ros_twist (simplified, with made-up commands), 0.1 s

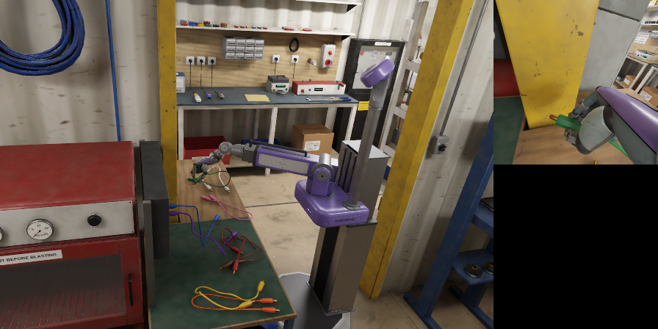R 663 -230 178, 29 37 -88, 82 -57 4, 15, tips 17 32 122, 24 62 123, 7 62 123, -8 29 64, -17 31 56. Base. Camera 954 1485 1157, -28 -85 -45, -96 28 8

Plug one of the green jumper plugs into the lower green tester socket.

twist: {linear: {x: 0.062, y: 0.243, z: 0.105}, angular: {x: 0.08, y: 0.07, z: -0.70}}
gripper: {position: 0.000}
thumb: {thumb_x: 0.000, thumb_y: 0.000, thumb_z: 0.000}
index: {index_x: 0.000, index_y: 0.000, index_z: 0.000}
middle: {middle_x: 0.000, middle_y: 0.000, middle_z: 0.000}
ring: {ring_x: 0.000, ring_y: 0.000, ring_z: 0.000}
little: {little_x: 0.000, little_y: 0.000, little_z: 0.000}
cmd_vel: {linear: {x: 0.000, y: 0.000}, angular: {z: 0.00}}
